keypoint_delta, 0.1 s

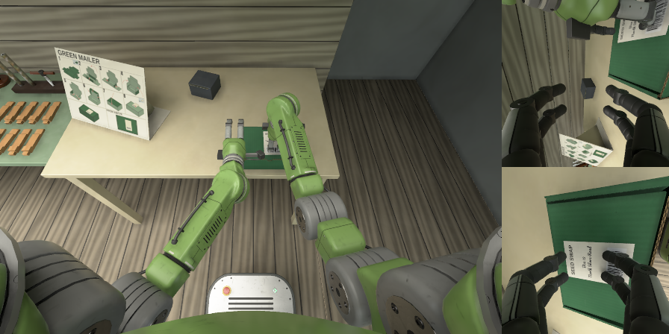R 92 695 552, 0 94 35, -1 35 -94, 53, tips 19 -36 146, 18 33 147, -18 33 147, -18 -36 146. L -49 588 485, 0 31 95, 0 95 -31, 59, tips 18 38 146, 18 -37 146, -18 -38 146, -18 37 146. Base. Head 0 59. Camera 1597, 0 86 51, 100 0 0

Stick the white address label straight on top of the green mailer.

R504498479498498508498504488t500497500i500510500m500512501r500497500 L499495500499504498499496501t500500500i500500500m500500500r500500500 B500500500
